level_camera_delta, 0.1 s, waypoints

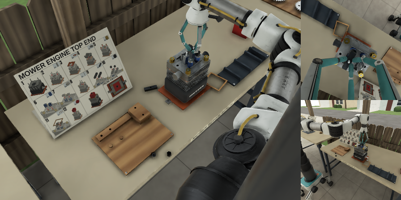R 171 785 883, 0 100 2, -74 1 -67, 14, tips 0 -19 199, 9 6 198, -9 6 198. Base. Camera 1024, 0 79 62, 100 0 0

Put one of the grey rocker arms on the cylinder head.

R500500500500498500502t500499500i502501500m499501500 B500500500
